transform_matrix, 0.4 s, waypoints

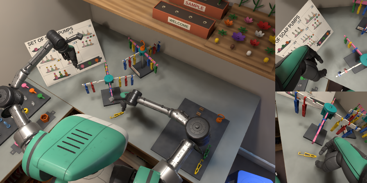R 482 64 105, -20 11 -97, 85 52 -11, 10, tips 15 29 125, 15 64 125, 7 44 75, -10 41 66, -21 39 59. L 551 348 282, -20 -29 -94, -81 -49 32, 10, tips 15 -29 124, 15 -65 125, 6 -43 75, -10 -41 66, -22 -39 59. Base. Camera -103 -246 1181, 54 20 -82, 35 -94 0
right matrix: -0.492 0.847 -0.200 0.482 0.847 0.519 0.115 0.064 0.201 -0.113 -0.973 0.105; gripper: 0.010; thumb: 0.015 0.029 0.125; index: 0.015 0.064 0.125; middle: 0.007 0.044 0.075; ring: -0.010 0.041 0.066; little: -0.021 0.039 0.059
left matrix: 0.552 -0.810 -0.198 0.551 -0.822 -0.490 -0.290 0.348 0.138 0.323 -0.936 0.282; gripper: 0.010; thumb: 0.015 -0.029 0.124; index: 0.015 -0.065 0.125; middle: 0.006 -0.043 0.075; ring: -0.010 -0.041 0.066; little: -0.022 -0.039 0.059
base: 0.000 0.000 0.000

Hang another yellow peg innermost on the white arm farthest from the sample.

right matrix: -0.711 0.703 -0.004 0.487 0.703 0.711 0.008 0.088 0.009 0.003 -1.000 0.049; gripper: 0.009; little: -0.021 0.039 0.060
left matrix: 0.632 -0.775 -0.021 0.572 -0.775 -0.631 -0.043 0.481 0.020 0.044 -0.999 0.291; middle: 0.006 -0.043 0.074; ring: -0.010 -0.041 0.065; little: -0.021 -0.039 0.059
